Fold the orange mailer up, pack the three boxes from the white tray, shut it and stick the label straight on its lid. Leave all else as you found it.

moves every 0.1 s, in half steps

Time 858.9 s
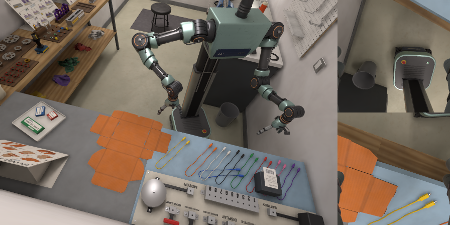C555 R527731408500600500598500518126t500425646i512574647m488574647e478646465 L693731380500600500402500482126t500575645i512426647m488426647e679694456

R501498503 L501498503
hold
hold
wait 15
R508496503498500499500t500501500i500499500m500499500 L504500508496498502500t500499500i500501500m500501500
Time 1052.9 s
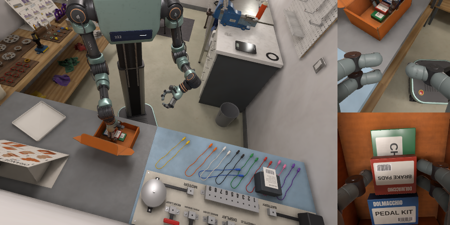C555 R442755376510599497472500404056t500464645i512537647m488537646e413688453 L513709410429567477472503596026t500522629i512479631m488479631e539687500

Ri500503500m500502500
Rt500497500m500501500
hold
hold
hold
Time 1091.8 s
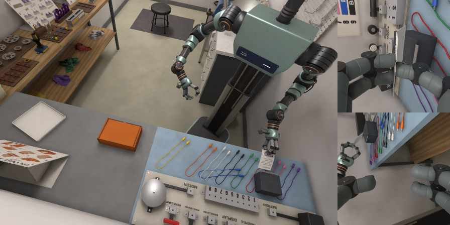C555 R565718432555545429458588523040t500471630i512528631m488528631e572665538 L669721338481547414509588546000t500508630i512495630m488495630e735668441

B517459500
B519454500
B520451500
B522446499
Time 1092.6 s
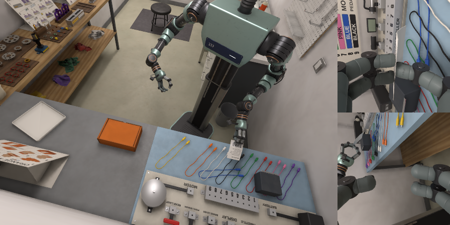C555 R519718446554545429458588523040t500471630i512528631m488528631e528665551 L622721351481547414510588546000t500508630i512495630m488495630e690668454

B528433500
B529431499
B529429499
B529429499
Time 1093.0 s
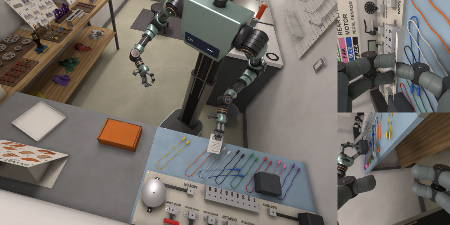C555 R490718455554545429458588524040t500471630i512528631m488528631e499665560 L593721360481547414510588546000t500508630i512495630m488495630e661668463

B530427500
B531426500
B530426500
B530426499
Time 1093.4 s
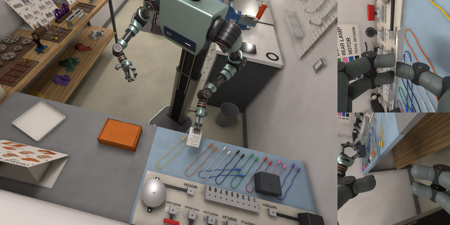C555 R458718465554545429458588524040t500471630i512528631m488528631e468665570 L561721370481547414510588546000t500508630i512495630m488495630e630669472

Lt500492494i500504499m500504499 B529428499
B529430499
B528432499
B527435500
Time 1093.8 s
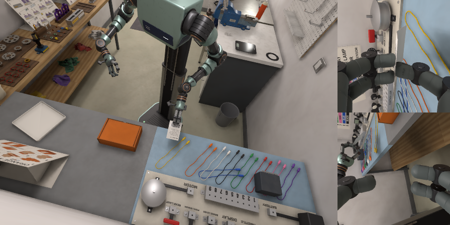C555 R428718474554545429458588524040t500471630i512528631m488528631e438665579 L531721379481547414510588546000t500508630i512495630m488495630e600669481

B527435500
B526439500
B525441499
B523445499
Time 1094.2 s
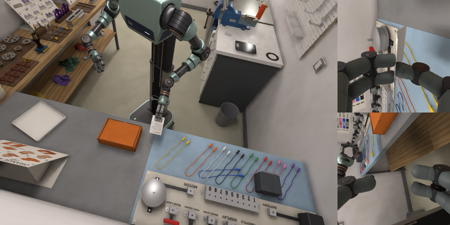C555 R402718482554545429458588524040t500471630i512528631m488528631e411665587 L504721387481547414510588546000t500508630i512495630m488495630e573669489

B521447499
B520451500
B518456500
B516461500
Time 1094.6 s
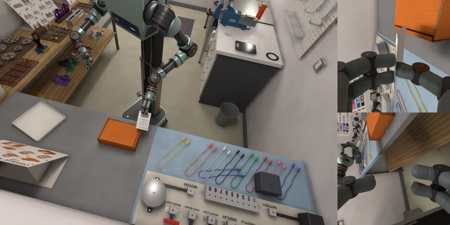C555 R384718488554545429458588524040t500471630i512528631m488528631e390665594 L486721393481547414510588546000t500508630i512495630m488495630e552669496

B514465500
B513469500
B511474499
B509479499
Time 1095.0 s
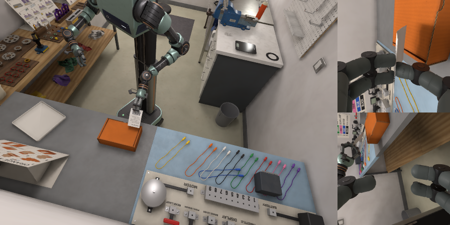C555 R369718493554545429458588524040t500471630i512528631m488528631e377665598 L472721397480547414510588546000t500508630i512495630m488495630e539668500

B506484500
B504490500
B502494500
hold
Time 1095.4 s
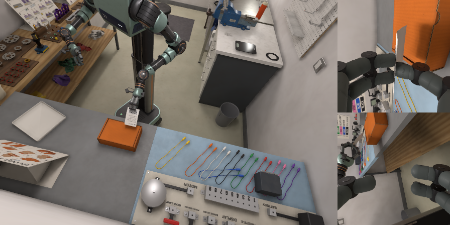C555 R365718494554545429458588524040t500471630i512528631m488528631e372665600 L468721399480547414510588546000t500508630i512495630m488495630e534668501

hold
hold
hold
hold
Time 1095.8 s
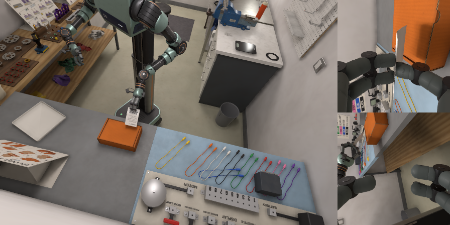C555 R366718494554545429458588524040t500471630i512528631m488528631e372665600 L468721398480547414510588546000t500508630i512495630m488495630e534669502

L468504476
L438508452
L422510437
L426514435
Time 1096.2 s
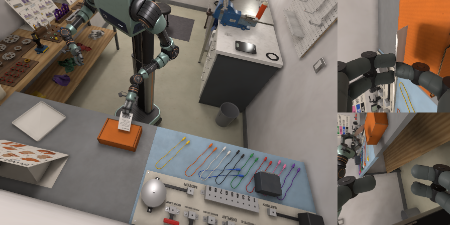C555 R366718494554545429458588524040t500471630i512528631m488528631e372665600 L456723389481547414510588546000t500508630i512495631m488495630e522677498

L441520428
L461528430
L483528454
L497526486
